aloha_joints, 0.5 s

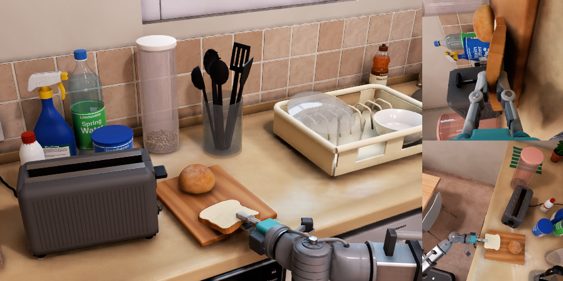R joints 29 55 51 -81 -50 -6, 597 -478 46, 19 -97 -12, -2 12 -99, 7. Torso joints 489. Camera 1008 249 667, -38 -80 -46, -91 42 0
[0.513, 0.055, 0.051, -1.412, -0.874, -0.101, 0.10, 0.489]

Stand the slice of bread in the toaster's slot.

[0.513, 0.055, 0.051, -1.411, -0.874, -0.102, 0.12, 0.514]
